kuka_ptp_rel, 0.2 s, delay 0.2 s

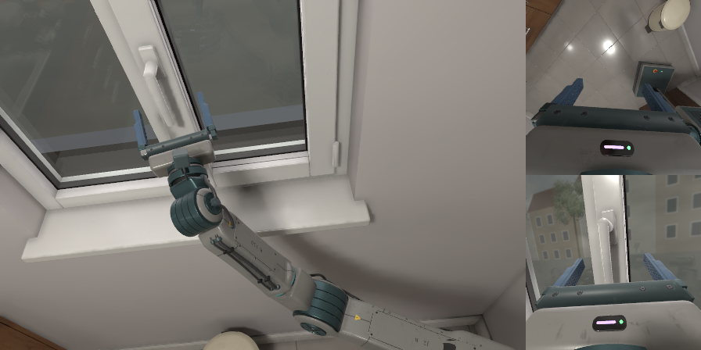R joints 96 -20 52 -67 -55 33, 814 -120 1497, 80 -50 34, -53 -85 0, 110. L joints -1 136 72 135 -101 -13, 441 621 1239, 0 0 -100, 0 -100 0, 110. Torso joints 573. Camera 271 132 1969, 49 -39 -78, -74 -66 -13

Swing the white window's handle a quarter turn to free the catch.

R: PTP_REL {A1 0.79, A2 0.09, A3 -2.23, A4 -1.36, A5 -0.36, A6 1.69}
R: GRIP(55.3)
